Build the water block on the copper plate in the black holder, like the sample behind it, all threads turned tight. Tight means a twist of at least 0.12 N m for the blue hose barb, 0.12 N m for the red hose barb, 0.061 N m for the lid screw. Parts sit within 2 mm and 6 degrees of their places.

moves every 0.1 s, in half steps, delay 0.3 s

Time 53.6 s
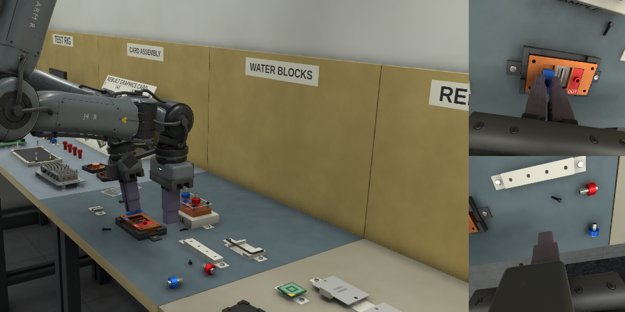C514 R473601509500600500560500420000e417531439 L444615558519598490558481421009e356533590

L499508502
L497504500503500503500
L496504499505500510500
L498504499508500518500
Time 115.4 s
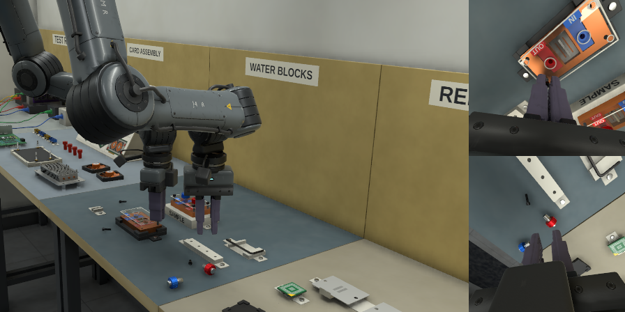C514 R492602499500600500599500512018e460528433 L461615547500600500544500590007e387533578

L501500498500616500500
L500500500500616500500
L498500499500616500500
L498500499500616500500
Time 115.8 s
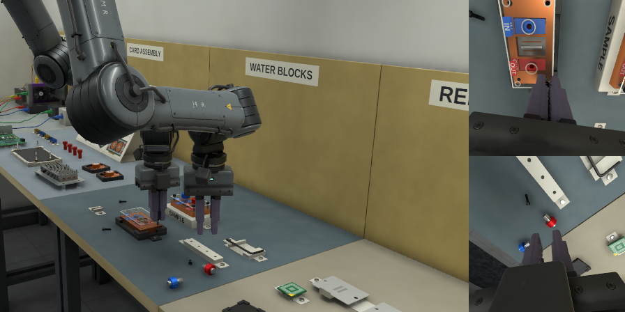C514 R492602499500600500599500512018e460528433 L461615547500600500597500524007e397528587

L498500499500616500500
L498500499500614500500
L498500499500614500500
L500500500500616500500
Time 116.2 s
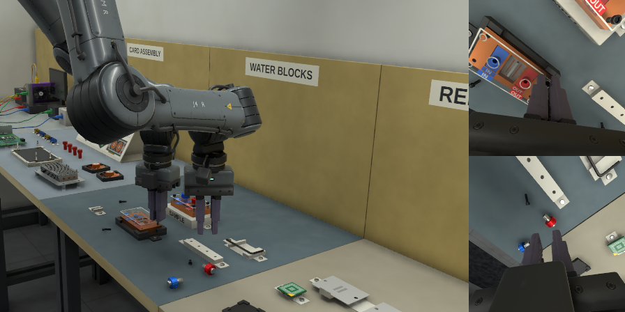C514 R492602499500600500599500512018e460528433 L461615547500600500580500440006e406520593

L500500500500616500500
L500500500500616500500
L500500500500616500500
L500500500500616500500
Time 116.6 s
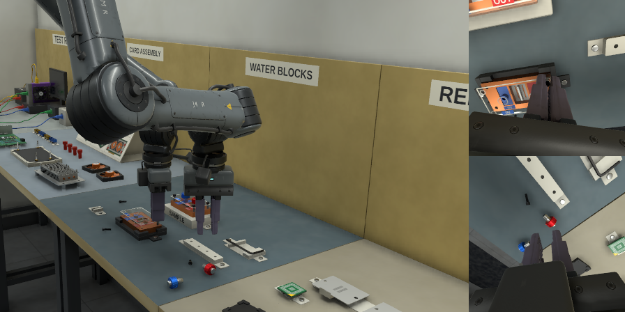C514 R492602499500600500599500512018e460528433 L461615547500600500507500400007e415513596

L500500500500616500500
L500500500500616500500
L501500498500616500500
L501500498500608500500
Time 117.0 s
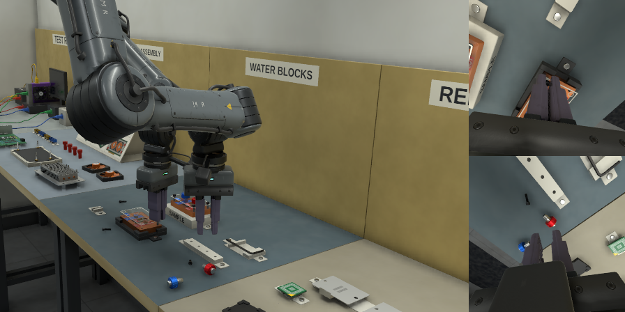C514 R492602499500600500599500512018e460528433 L461615547500600500428500431007e423504596

L501502498500568500500
hold
hold
L500502500500500500500
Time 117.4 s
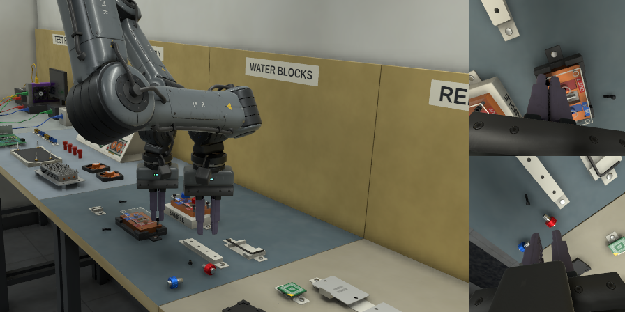C514 R492602499500600500599500512018e460528433 L461615547500600500400500497006e430497594

hold
L500502500500498500510
hold
hold
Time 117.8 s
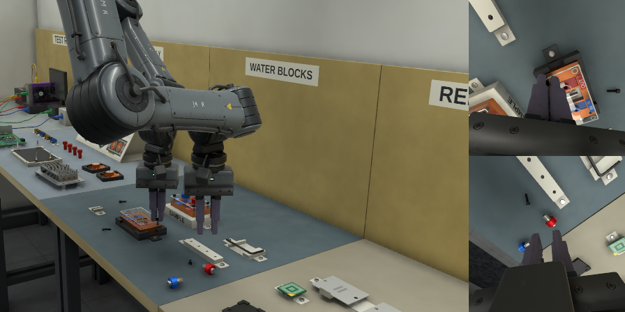C514 R492602499500600500599500512018e460528433 L461615547500600500400500499006e430497594

hold
hold
hold
L500498500
L500490500
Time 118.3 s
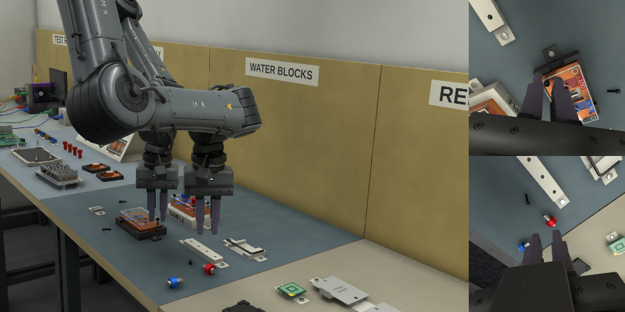C514 R492602499500600500599500512018e460528433 L461616547500600500400500498016e430497594

R497502503 L499480502500496500500
R488510516e507500504 L489466509498478499500
R478518531e513500509 L476456521498454499500
R469524542e504506517 L451462547500436500500
R465528546 L429476565502426501500
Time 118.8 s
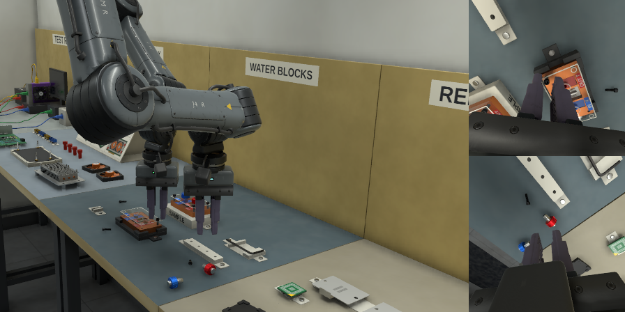C514 R492603499500600500599500512018e461528433 L460613547500600500400500495016e429495597

R467524540 L413486575499424502500
R479516527e484510515 L411488577500424500500
R491508513e485506508 L414490576500424500500
L414490576500424500500
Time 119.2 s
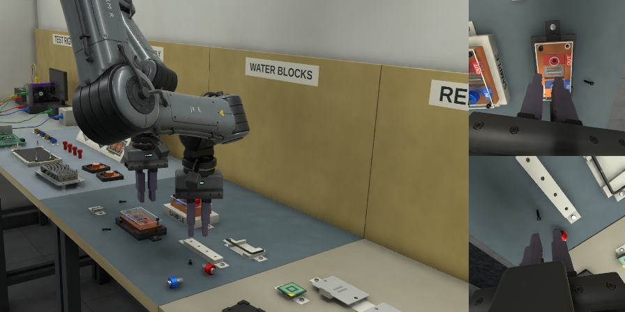C514 R485608508500600500599500512018e461530438 L448605558500600500415500448016e416495616

L413490578500424500500
L414490576500424500500
L415490575499426502500
L422490570500430500500
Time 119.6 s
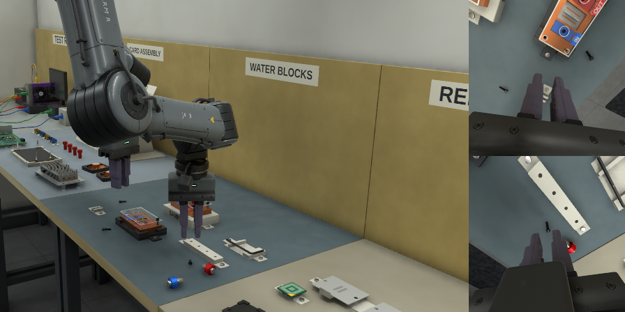C514 R483610510500600500599500512018e459531439 L429603575500600500457500410016e392494632

L434492559500442500500
L450496544500456500500
L469496529500472500500
L481498515500484500500
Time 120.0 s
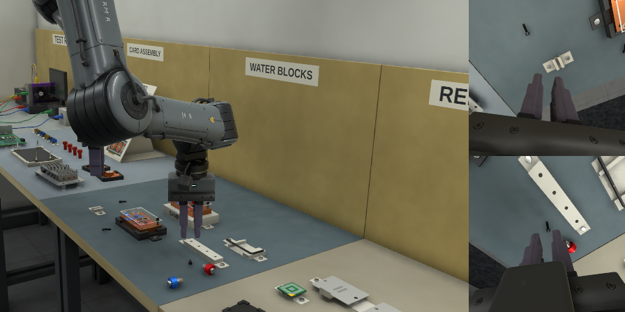C514 R483610511500600500599500512018e459531439 L411600591500600500510500401016e368489640

L492500506
hold
hold
R500524506500502500495 L508498491500476500500
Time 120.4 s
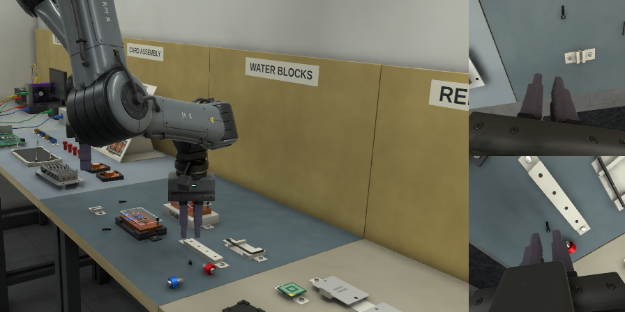C514 R483610511500600500599500512018e459531439 L405600596500600500530500405016e360486641

R499546510 L513496482500450500500e515512495
R500550506500502500500 L519496472500426500500e522518493
R502546501 L525494469500410500500
R500540500 L523494467499408502500
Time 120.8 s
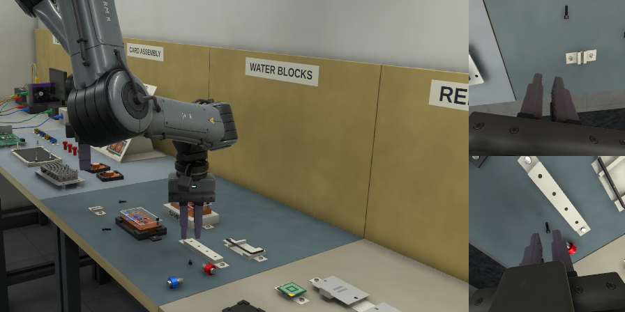C514 R483613511500600500599500511018e460531439 L406599595500600500541500409016e362488641

R500534500501500498487 L521496470500416500500
R502520501 L516498479500436500500
L510498485500456500500
L502498494502478501500
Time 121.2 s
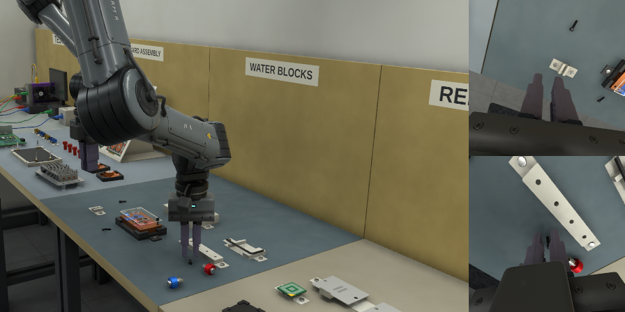C514 R483623512500600499599500510006e463530439 L411598589500600500588500452016e366493638

hold
L500500500500500500500
hold
R499500502500500500500
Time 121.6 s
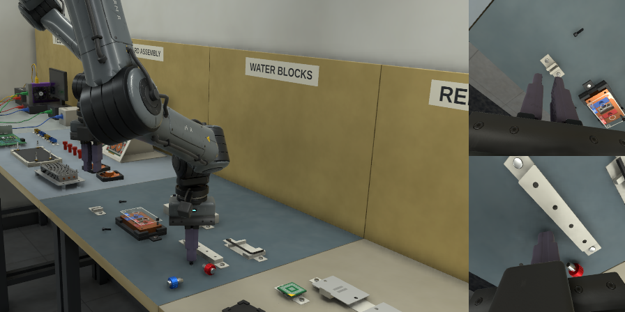C514 R484623512500600500599500510000e463530439 L413598586500600500597500478016e367496637

hold
hold
hold
R500500500
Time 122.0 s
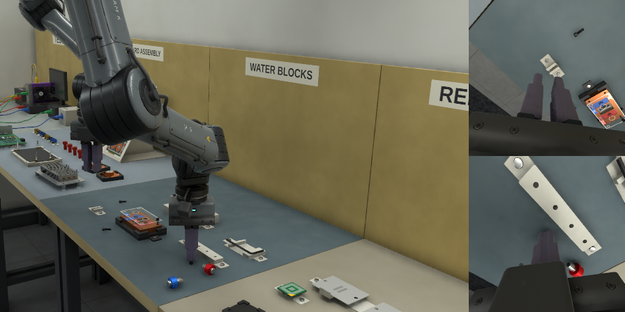C514 R484623512501600499599500510000e463530439 L413598586500600500597500478016e367496637

hold
hold
hold
hold
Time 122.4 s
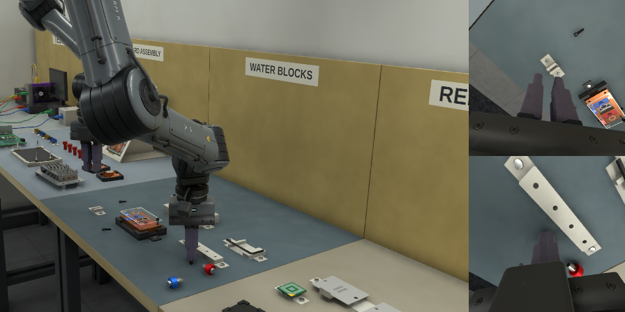C514 R484623512501600499599500510000e463530439 L413598586500600500597500478016e367496637

R500500500500500500512
hold
hold
hold
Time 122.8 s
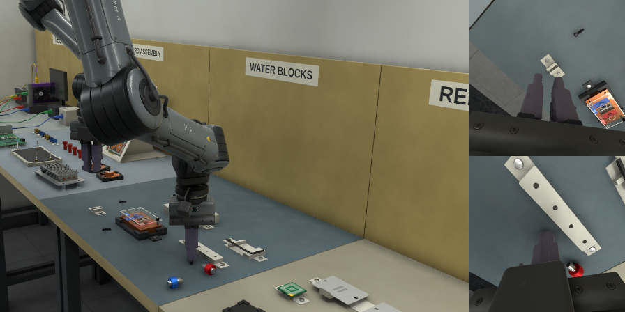C514 R484623512500600500599500510000e463530439 L413598586500600500597500478016e367496637

hold
hold
R498492499
R496478499
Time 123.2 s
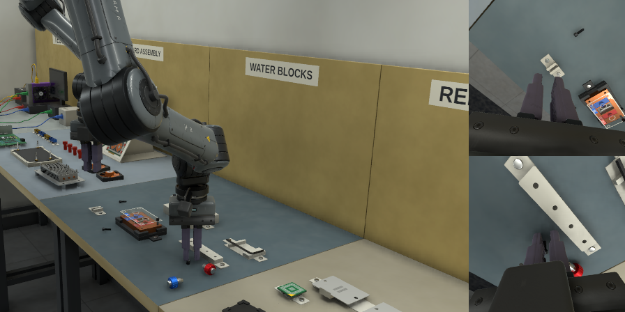C514 R484623512501600500599500510012e463530439 L413598586500600500597500478016e367496637

R496462502
R499448507
R499450510
R501460508
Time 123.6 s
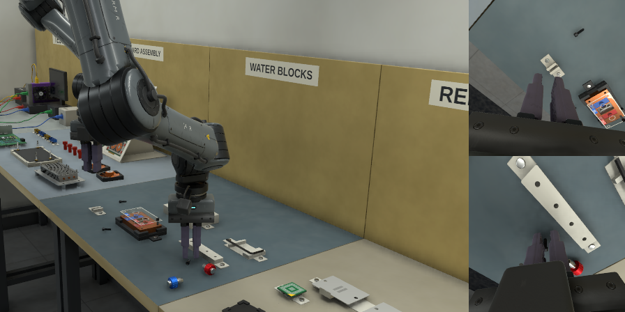C514 R483620512501600500599500510012e461530439 L413598586500600500597500478016e367496637

R500476506
hold
R500498500
hold
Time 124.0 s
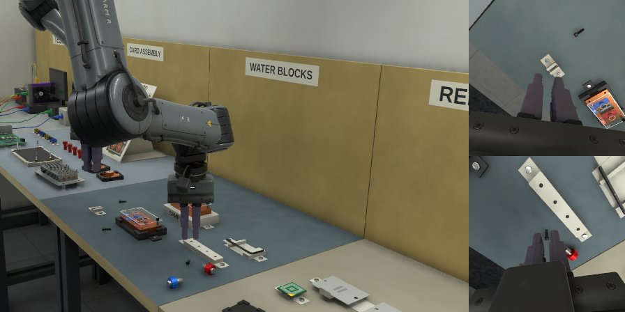C514 R483610514501600500599499510012e457532442 L413598586500600500597500478016e367496637

R500500500
R500514497500508503506 L504498495500488500500
R498534493500522503500 L509498489500466500500
R499546489500526500500 L516496479500442500500
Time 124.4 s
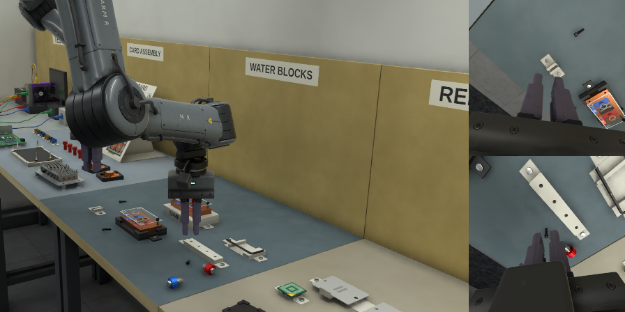C514 R483609514501600500599499510012e457532442 L413598586500600500597500478016e367496637

R496548489501518498500 L519496472500422500500
R500544494501510498500 L522496469500414500500
R501540496 L522496472500416500500
R500528500500502500482 L519496479500430500500e519520485
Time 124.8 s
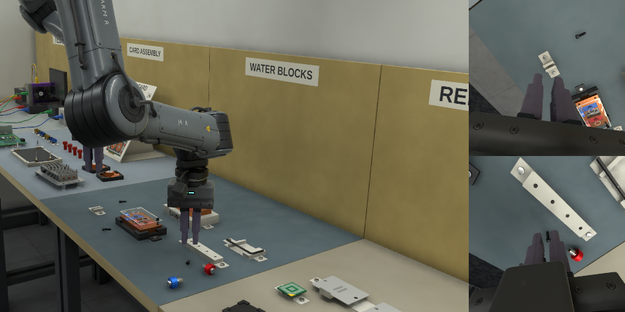C514 R483617513499600500600501496018e458531439 L415597583500600500600500510016e369500634

R500512500 L512496484500450500500
L506498490500472500500
L502500494500488500500
R500500500
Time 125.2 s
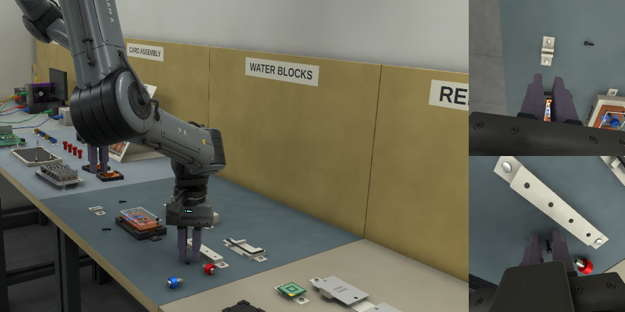C514 R483624512500600500600500492018e459531439 L419596577500600500579500562016e373505630

hold
hold
hold
hold
